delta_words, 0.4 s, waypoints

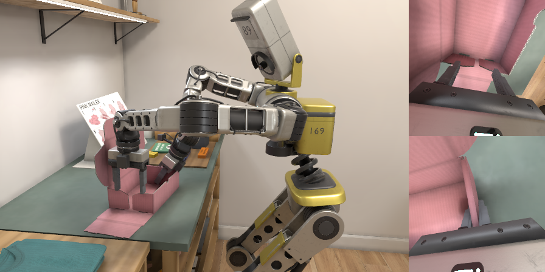R -161 477 1216, -53 83 15, 27 0 96, 9. L -221 420 1000, 0 100 1, 96 1 -28, 73. Base. Camera 499, 0 25 97, 100 -1 0

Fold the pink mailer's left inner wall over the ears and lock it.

R left 2 down 6 near 1 tipaway 1 tipleft 1 close 9 L left 3 up 21 near 46 ccw 22 close 21 B500500500
